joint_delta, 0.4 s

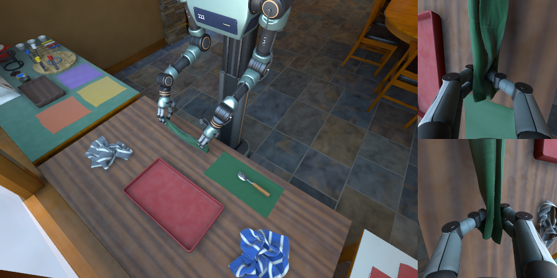R joints -19 -8 98 8 -56 -10, 396 -143 842, 40 22 -89, 91 -1 41, 1, tips 0 -9 144, 12 10 146, -12 10 146. L joints -18 -8 96 10 -56 -12, 399 136 839, 40 -24 -89, -91 1 -41, 0, tips 0 8 144, 12 -8 145, -12 -8 145. Torso joints 901. Base. Camera 897 564 1724, -49 -38 -78, -61 79 0

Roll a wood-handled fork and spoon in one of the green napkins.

R528505455521601470499t500508496i500493497m500494498 L527507455531601464500t500484492i500513494m500511495
